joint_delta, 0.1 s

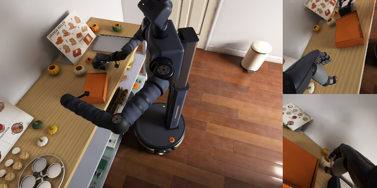R joints 10 44 -45 135 -31 -74 70, 488 -191 984, 61 -8 -79, 78 -10 61, 16, tips 15 25 125, 16 68 126, 6 43 75, -10 40 66, -22 39 60. L joints 85 45 -90 84 99 -60 -31, 597 195 1000, -3 14 -99, -42 90 14, 55, tips 15 -12 124, 21 -82 125, 4 -82 125, -12 -83 122, -28 -85 109. Torso joints 755. Base. Camera 244 822 1951, -5 -59 -81, -99 13 -3

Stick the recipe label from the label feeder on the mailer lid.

R492508503507497502506500t500500500i500500500r500500500l500500499 L503502499510495501510501t500501500i500500500m500500500r500500500l500500500 B478501460
